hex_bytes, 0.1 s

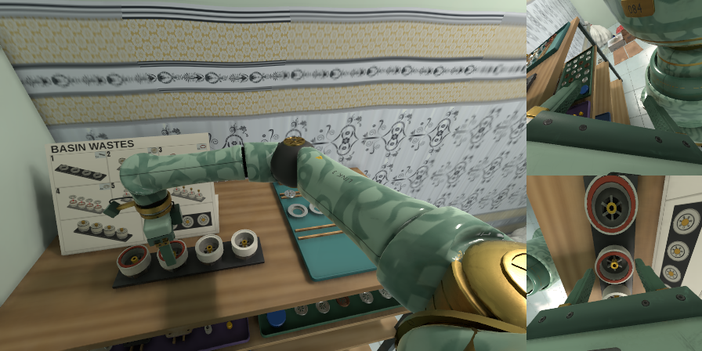R -227 433 346, 2 100 -1, -36 2 93, 71. L -141 522 9, 84 45 30, -6 63 -77, 110. Base. Head -43 33. Camera 504, 0 54 84, 100 0 0

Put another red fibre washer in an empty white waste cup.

7CA7F77738008008005BC800800800800800800000800800800800800
